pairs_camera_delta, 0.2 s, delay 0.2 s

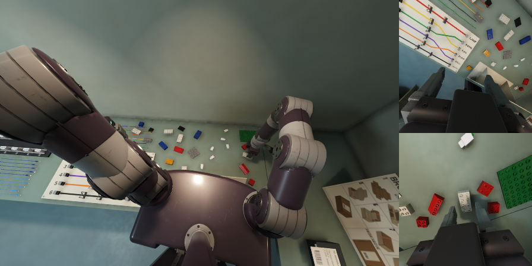R 320 124 916, 0 50 87, 32 -82 47, 46. L -355 32 586, 0 50 87, 95 -26 15, 94. Base. Head 12 60. Camera 925, 0 -50 -87

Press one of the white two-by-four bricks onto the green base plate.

R: position x=+4 y=+21 z=+30 rotation rx=+0.4 ry=+0.6 rz=+1.1 | L: position x=+0 y=+0 z=+0 | base forward=+0 left=+0 turn_left=+0.0
